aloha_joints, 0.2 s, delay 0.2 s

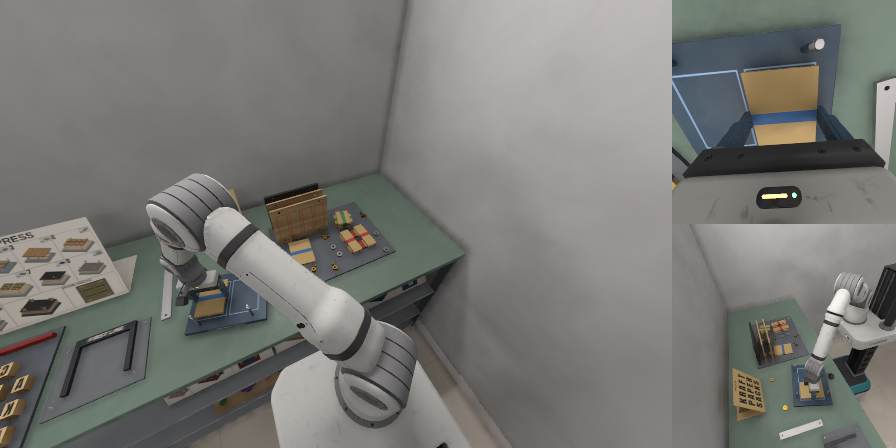R joints -38 50 94 0 36 52, 514 358 907, 0 0 -100, 23 97 0, 90. Torso joints 611. Base. Camera -3 116 1644, 64 -29 -71, -42 -91 0
[-0.668, 0.876, 1.641, -0.003, 0.629, 0.906, 0.82, 0.611, 0.000, 0.000, 0.000]

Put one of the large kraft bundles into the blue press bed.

[-0.668, 0.902, 1.635, -0.003, 0.608, 0.906, 0.96, 0.611, 0.000, 0.000, 0.000]
